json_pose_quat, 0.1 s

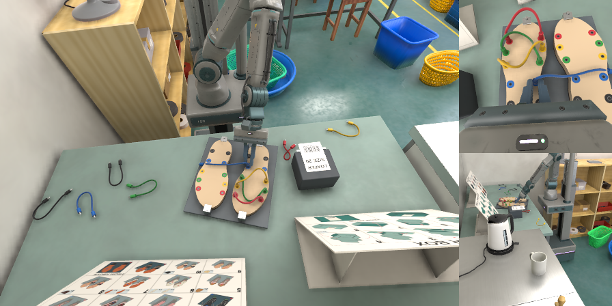R 466 114 849, 59 -17 -79, -30 -96 -2, 10. Camera 884 64 1516, -57 -2 -82, 8 99 -8
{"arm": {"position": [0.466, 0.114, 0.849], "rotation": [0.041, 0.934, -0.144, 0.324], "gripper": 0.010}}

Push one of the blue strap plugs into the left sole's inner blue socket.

{"arm": {"gripper": 0.022}}
